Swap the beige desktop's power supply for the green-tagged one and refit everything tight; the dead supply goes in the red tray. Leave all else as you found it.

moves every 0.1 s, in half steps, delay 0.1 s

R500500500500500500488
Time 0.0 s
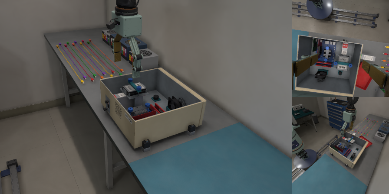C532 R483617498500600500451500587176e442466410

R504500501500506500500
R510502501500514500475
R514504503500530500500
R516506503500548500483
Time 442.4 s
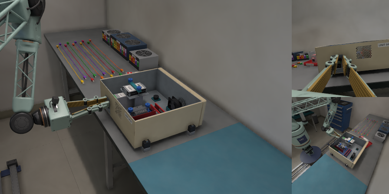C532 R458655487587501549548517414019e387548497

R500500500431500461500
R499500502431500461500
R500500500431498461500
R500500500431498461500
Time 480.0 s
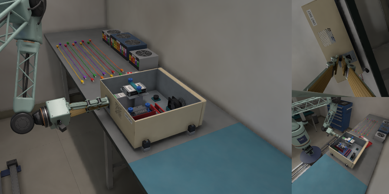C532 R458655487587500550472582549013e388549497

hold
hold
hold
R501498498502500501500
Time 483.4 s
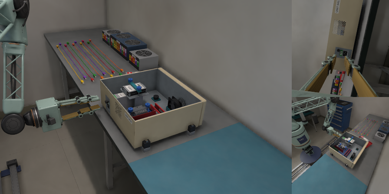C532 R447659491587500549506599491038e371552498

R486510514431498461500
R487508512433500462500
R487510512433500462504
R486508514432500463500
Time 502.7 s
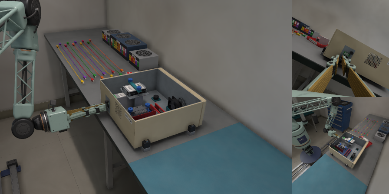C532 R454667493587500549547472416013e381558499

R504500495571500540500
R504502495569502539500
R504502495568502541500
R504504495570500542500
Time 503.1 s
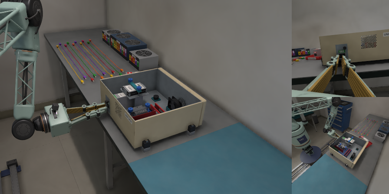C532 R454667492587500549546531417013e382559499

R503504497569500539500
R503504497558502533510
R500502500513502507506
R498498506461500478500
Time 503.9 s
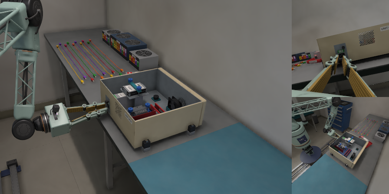C532 R454667492587500549547528416019e383559499

R495498507431500461500
R497502508431500461500
R495502507431500461500
R496504505431498461500
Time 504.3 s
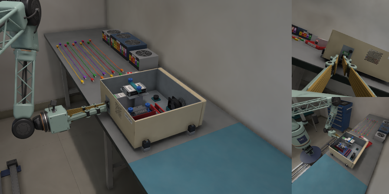C532 R454667494587500549546469417019e381558499

R496504505430498463500
R499504504442500467490
R500500500489500494500
R501498496541500523500
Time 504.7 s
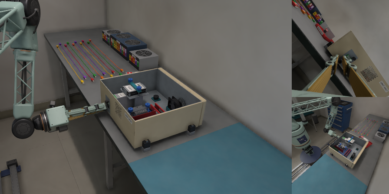C532 R453668495587500549533427441019e380559499

R504494495565500538500
R504496495571500540500
R504498495571500540500
R502498494571500540494
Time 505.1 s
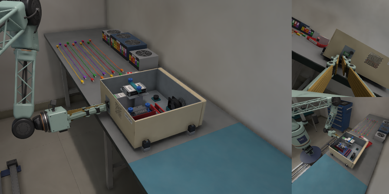C532 R454667494587501549548472417013e382558499

R504500495569502539500
R504500495569502539500
R504502495569502539500
R502502494569500539500
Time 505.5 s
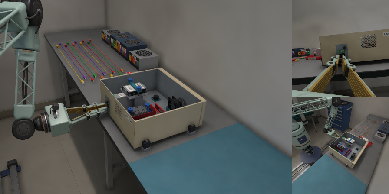C532 R455667492587500549547531417013e383559499

R502504494569500539500
R501504496560502534510
R500500500512502508506
R497496503459500477500
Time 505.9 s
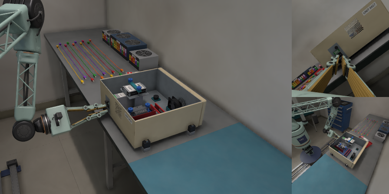C532 R455668491587500549533574441013e384561500

R496496505432500463500
R498498506429500460500
R498498506431500461500
R497500508431500461500
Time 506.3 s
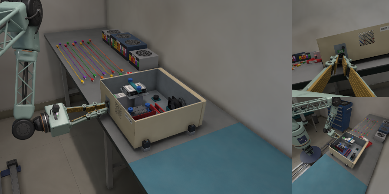C532 R455667492587500549547528416019e383559499

R495498507431500461500
R495500507431498461500
R495502507431498461500
R496504505431500461500
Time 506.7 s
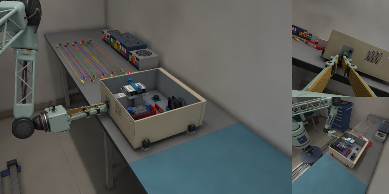C532 R454667494587500549547469417019e381558499

R496504505431500461500
R497504503440500466490
R500500500489500494500
R503496499540500525500
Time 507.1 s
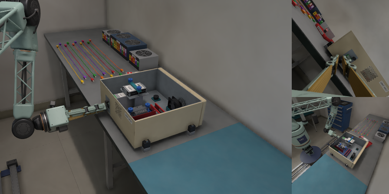C532 R453668495587500549533426441014e380559499

R503496497567500538500
R504496495571500540500
R504498495571500540494
R504498495571500540500
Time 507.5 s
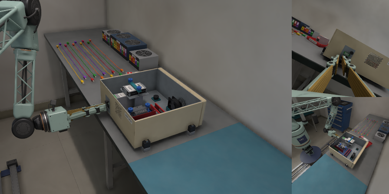C532 R454667494587501549547472417013e381558499

R504500495571502540500
R504502495571502540500
R504502495571500540500
R504504495569500539500
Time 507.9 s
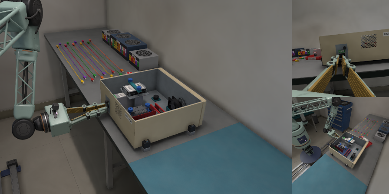C532 R455667492587500549547531417013e383559499

R503504497569502539500
R503504497563502537500
R501502498540500525500
R500502500516500510500
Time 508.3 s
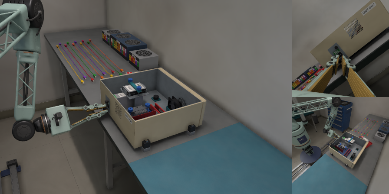C532 R455668491587500549532576444013e383560500

hold
hold
R499498504469498485510
R498496506442500467506
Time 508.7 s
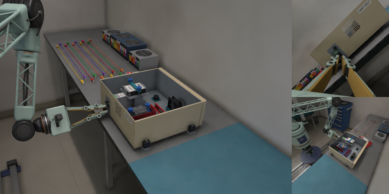C532 R455668491587500549531577444013e383561500

R498496506431500461500
R496498505431500461500
R496496505431500461500
R495498507431498461500
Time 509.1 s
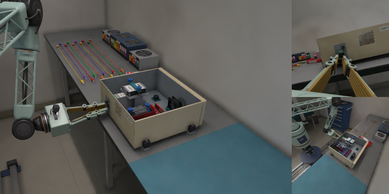C532 R454667492587500549547528416019e382559499

R497500508431498461500
R497500508431500461500
R495502507431500461500
R496502505431500461500
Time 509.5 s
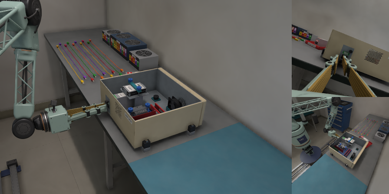C532 R454667494587500549546469417019e382558499

R496504505431498461500
R496504505440498466490
R500502500489500494500
R503498497540500525500
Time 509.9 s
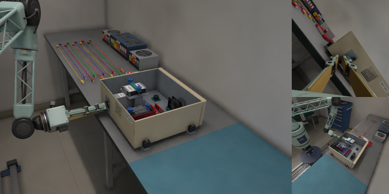C532 R453668495587500549533427441019e381559499

R504496495565500538500
R504498495571500540500
R504498495571500540500
R504498495569500539494
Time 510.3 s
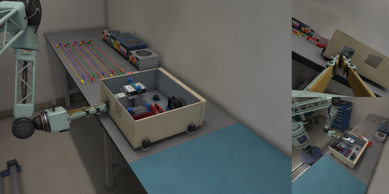C532 R454667494587500549547472417013e382558499

R504500495569502539500
R504502495571502540500
R504502495570502542500
R504504495568500541500
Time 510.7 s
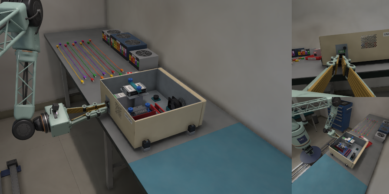C532 R455667492587500549547531417013e383559499

R502504494569502539500
R501504496560502534510
R500502500512500508506
R499498504459500479500
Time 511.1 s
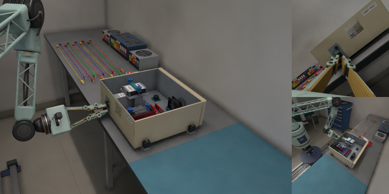C532 R455668491587500549533574441017e384561500

R498496506435500462500
R496496505429500460500
R495498507429500460500
R495496507431500461500
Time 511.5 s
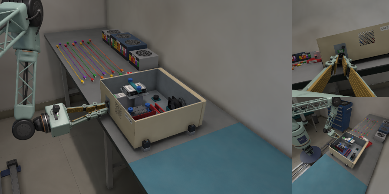C532 R455667492587500549547528416019e383559499

R497500508431500461500
R496500505431500461500
R496502505431500461500
R496504505431498461500
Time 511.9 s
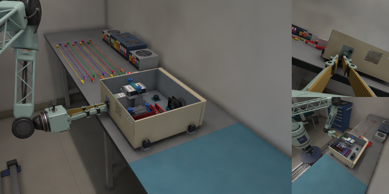C532 R454667494587500549546469417019e381558499

R498504506431498461500
R498504506442500467490
R499500502489500494500
R501498498540500525500
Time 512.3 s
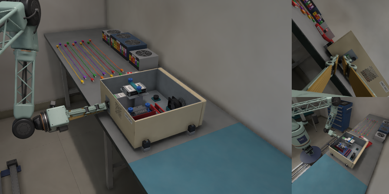C532 R453668495587500549533427441018e381559499

R502496494565500538500
R502498494571500540500
R503500492571500540500
R503500492569500539492
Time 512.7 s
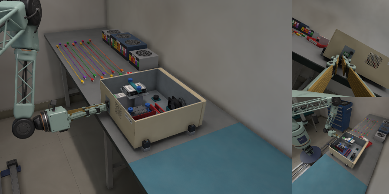C532 R454667494587500549548473416013e382558499

R502502494569502539500
R502502494568502541500
R502504494568502541500
R502504494568500541500
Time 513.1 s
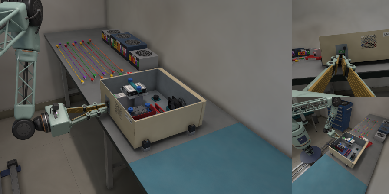C532 R455667492587500549547531417013e383559499

R501506496569502539500
R501506496559502536510
R500502500512500508506
R496498505459500479500
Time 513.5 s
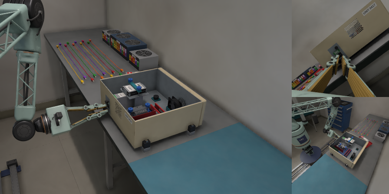C532 R455668491587500549533574441013e384560499

R495496507434500464500
R495498507429500460500
R495498507429498460500
R495498507429498460500
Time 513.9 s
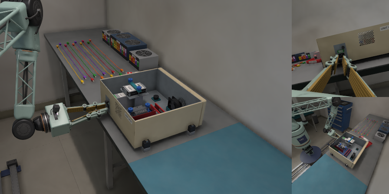C532 R455667492587500549547528416019e383559499

R497500508431500461500
R495502507431500461500
R496502505431498461500
R496502505431498461500
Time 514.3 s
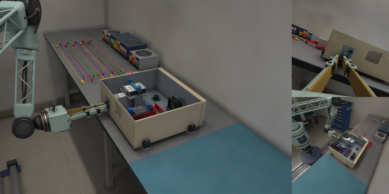C532 R454667494587500549546469417019e381558499

R498504506431500461500
R496504505442500467490
R499502502489500494500
R501498496541500523500
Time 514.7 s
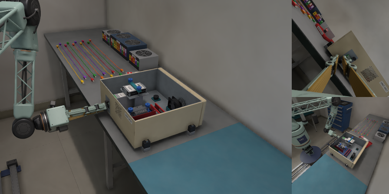C532 R453668495587500549533427441019e381559499

R504494495565500538500
R502496494570500542500
R502498494571500540500
R502498494571500540494
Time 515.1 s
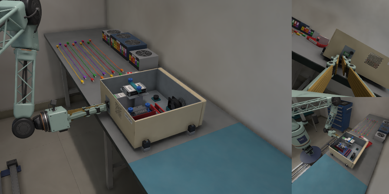C532 R454667494587501549547472416013e382558499

R502500494571500540500
R502502494571502540500
R502502494569502539500
R502504494569500539500
